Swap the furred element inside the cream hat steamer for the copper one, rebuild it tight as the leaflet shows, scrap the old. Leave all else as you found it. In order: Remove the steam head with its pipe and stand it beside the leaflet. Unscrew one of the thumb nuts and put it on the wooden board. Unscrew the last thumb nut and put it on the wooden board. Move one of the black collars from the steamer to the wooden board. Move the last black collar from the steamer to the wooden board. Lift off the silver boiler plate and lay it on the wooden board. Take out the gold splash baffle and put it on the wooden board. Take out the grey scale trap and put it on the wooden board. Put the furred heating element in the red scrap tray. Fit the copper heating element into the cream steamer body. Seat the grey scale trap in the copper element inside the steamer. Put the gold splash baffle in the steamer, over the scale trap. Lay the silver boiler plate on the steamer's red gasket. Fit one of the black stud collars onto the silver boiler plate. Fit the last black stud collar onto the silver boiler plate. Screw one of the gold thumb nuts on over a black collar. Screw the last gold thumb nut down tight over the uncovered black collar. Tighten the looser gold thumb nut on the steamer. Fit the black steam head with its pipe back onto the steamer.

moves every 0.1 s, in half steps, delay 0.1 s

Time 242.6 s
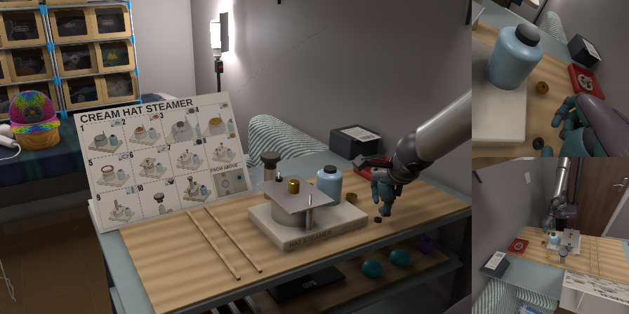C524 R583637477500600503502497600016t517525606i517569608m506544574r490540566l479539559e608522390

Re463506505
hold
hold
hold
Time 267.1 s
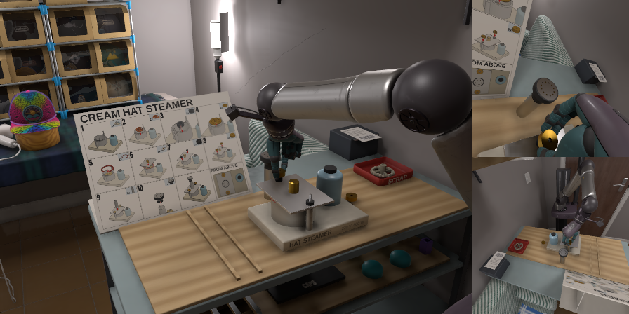C524 R522614489499600499539501592020t515528624i524561626m506564625r490543556l478542551e561542390

R504500500499636498500
R504500500499622498500
R504500498499582498500
Rt504519495
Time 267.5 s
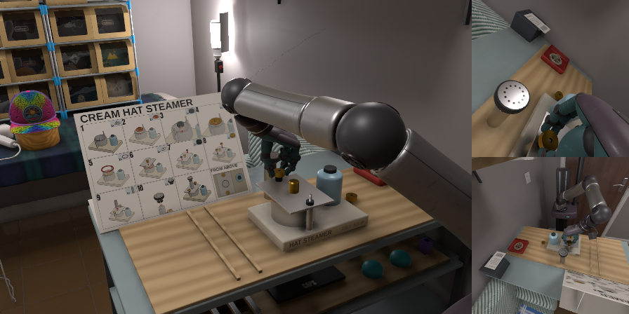C524 R523614490499600501593500537020t513528624i523561626m506564625r490543556l478542551e548560403

R504498498
hold
hold
Rt502512496i499496498m500493497
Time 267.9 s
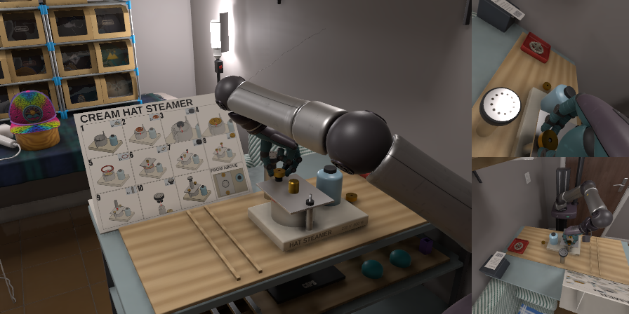C524 R523614490500600500598500521020t514528624i523561626m506564625r490543556l478542551e546563408

Rt500503500i500499500m500498500
Rt500498500i500501500m500502500
Rt500497500i500504500m500504500
Rt501495500i500508500m500506500r500500501l500500501
Ri500508500r500499504l500499504
Rt501499500i500505500m501502500r500497505l500499503
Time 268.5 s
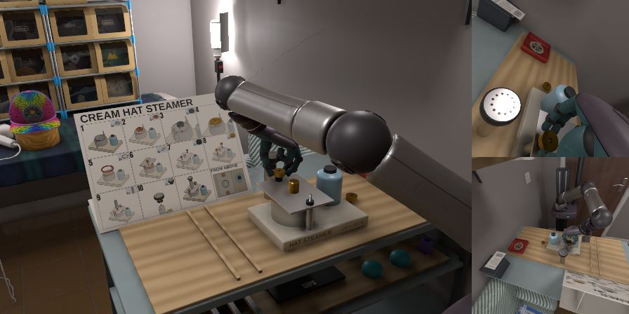C524 R523614490500600500598500521028t514524624i523565626m506568625r490543556l478542551e546563408

Rr500498506l501498505
R502500499500488500500r500500504l500500503
R502498499500448500500r500500504l500500503
R499498498500408500500r500500502l500500502
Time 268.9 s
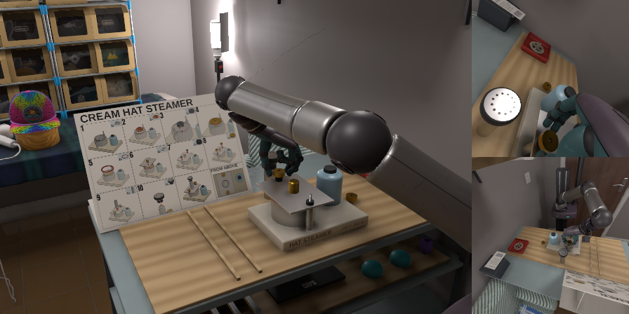C524 R523614490500600500597500522033t515523624i523570626m506571625r490540562l478540556e546563408

R500496496500378500500r500500502
R500498496500368500500i500499500r500500502
R501498497500364500500l501500501
R499498498503364501500
